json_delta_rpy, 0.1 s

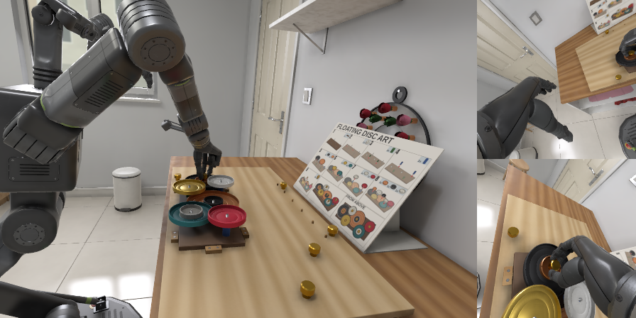R 451 -103 72, 0 0 -100, 74 67 0, 18, tips 15 31 124, 24 63 126, 5 64 125, -10 43 56, -22 41 51. L 281 250 347, 0 -1 -100, -100 0 0, 96, tips 15 12 123, 21 -106 124, 4 -106 125, -13 -107 122, -28 -104 102. Base. Camera 158 -883 372, 46 84 -27, 89 -46 7

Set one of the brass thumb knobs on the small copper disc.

{"right": {"position": {"x": 0.1, "y": 0.5, "z": 0.0}, "rotation": {"roll": 0.1, "pitch": 0.0, "yaw": -4.2}, "grip": 0.03}, "left": {"position": {"x": 0.3, "y": -0.1, "z": -0.1}}}
